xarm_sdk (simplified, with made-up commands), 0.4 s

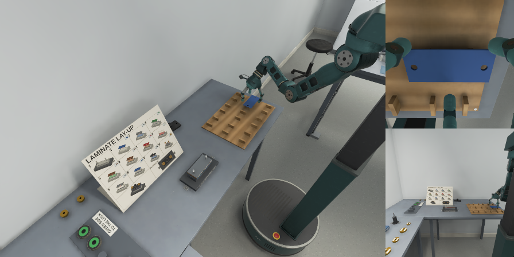R 518 -82 52, 0 0 -100, -31 -95 0, 102, tips 0 -59 152, 51 30 153, -51 30 153. Base. Camera -84 947 934, 52 -46 -72, -66 -75 -1
arm.set_servo_cartesian([518.2, -82.3, 52.2, -179.9, 0.1, -18.3])
arm.set_gripper_position(586)
arm.move_thumb(0.0, -59.1, 152.4)
arm.move_index(51.3, 29.6, 152.8)
arm.move_middle(-51.4, 29.7, 152.7)
base.move(0.0, 0.0, 0.0)

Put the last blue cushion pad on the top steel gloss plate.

arm.set_servo_cartesian([518.2, -81.1, 30.3, -179.9, 0.0, -18.3])
arm.set_gripper_position(500)
arm.move_thumb(0.0, -50.8, 152.4)
arm.move_index(42.1, 24.3, 152.8)
arm.move_middle(-41.9, 24.3, 152.7)
base.move(-0.1, 0.0, 0.0)
